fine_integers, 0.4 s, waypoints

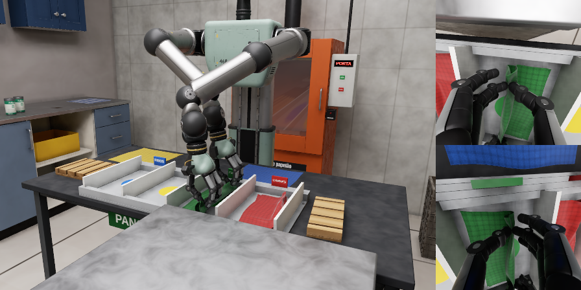R 472 108 46, 1 26 -97, 5 96 26, 0, tips 0 -3 144, 23 25 147, 0 14 145, -23 25 146. L 655 100 43, 1 14 -99, -5 -99 -14, 0, tips 0 9 144, 23 -25 147, 0 -8 145, -23 -25 146. Base. Camera 1519 520 460, -89 -38 -25, -40 92 1
47175,10795,4579,858,31064,4092,0,0,-341,14398,2303,2477,14660,0,1391,14523,-2303,2485,14637,65516,10006,4295,-30033,748,-75,0,0,924,14369,2303,-2478,14657,0,-807,14469,-2303,-2468,14624,0,0,0

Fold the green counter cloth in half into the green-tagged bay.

47175,12552,2925,846,30965,4732,15,0,984,13647,2303,2539,14710,0,-691,13573,-2303,2538,14646,65571,11144,2818,-30027,750,-77,0,0,-330,13789,2303,-2504,14641,0,1100,13500,-2303,-2535,14647,-2,0,-1
